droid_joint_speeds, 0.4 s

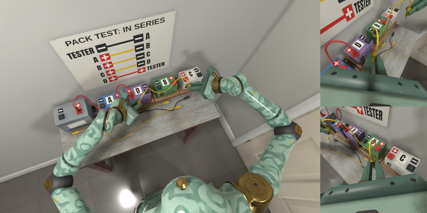R joints 76 68 -47 111 -110 71 -30, 590 -266 173, 54 52 -66, 73 -68 6, 11. L joints 85 29 -57 105 -134 78 -22, 597 2 167, 41 -64 -65, -89 -43 -13, 11. Torso joints 194. Base. Camera 255 54 922, 36 -17 -92, -36 -93 4

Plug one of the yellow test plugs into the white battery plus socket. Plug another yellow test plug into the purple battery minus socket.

[-0.50, 0.14, 0.28, -0.05, 0.45, -0.82, 0.06, 1.00, -0.37, -0.33, 0.17, -0.06, -0.50, -0.42, 0.59, 1.00, 0.000, 0.000, 0.000, 0.000]
